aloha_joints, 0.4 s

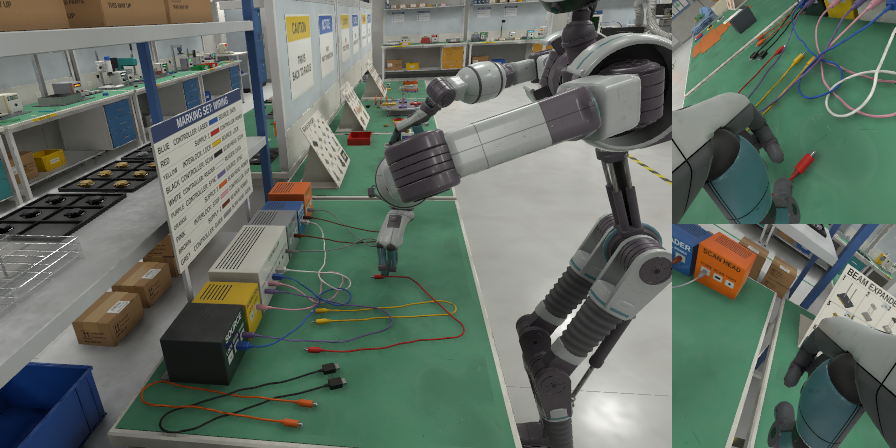R joints 123 102 -115 131 53 -57 50, 496 -494 186, 0 0 -100, 99 -17 0, 10, tips 24 37 133, 26 80 136, 8 54 93. L joints 100 31 -113 116 64 -105 171, 541 128 25, 0 -1 -100, -17 -98 1, 10, tips 24 -36 133, 26 -80 135, 9 -54 93. Torso joints 509. Base. Camera 493 1275 675, 15 -90 -40, -99 -14 -5
[1.737, 0.537, -1.969, 2.017, 1.111, -1.841, 2.976, 0.09, 0.024, -0.036, 0.133, 0.026, -0.080, 0.135, 0.009, -0.054, 0.093, 2.140, 1.786, -2.010, 2.294, 0.917, -0.987, 0.868, 0.09, 0.024, 0.037, 0.133, 0.026, 0.080, 0.136, 0.008, 0.054, 0.093, 0.509, 0.000, 0.000, 0.000]

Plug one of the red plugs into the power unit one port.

[1.736, 0.532, -1.965, 1.997, 1.115, -1.841, 2.970, 0.09, 0.024, -0.037, 0.133, 0.026, -0.081, 0.135, 0.009, -0.054, 0.093, 2.140, 1.786, -2.010, 2.294, 0.917, -0.986, 0.869, 0.09, 0.024, 0.036, 0.133, 0.027, 0.081, 0.135, 0.008, 0.054, 0.093, 0.510, 0.000, 0.000, 0.000]
